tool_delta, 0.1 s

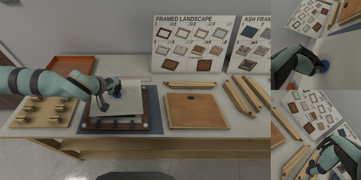R 499 290 283, 0 100 0, -9 0 100, 22, tips 13 15 91, 13 63 91, 6 36 62. L -86 395 311, 0 98 19, -57 16 -80, 5, tips 14 -30 104, 18 -50 105, 3 -45 104. Base. Head 0 41. Camera 1331, 0 77 63, 100 0 0

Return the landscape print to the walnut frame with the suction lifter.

R500500500500500500501t500500500i500500500m500500500 L501502505500498506495t502488496i499511496m500501500 B500500500
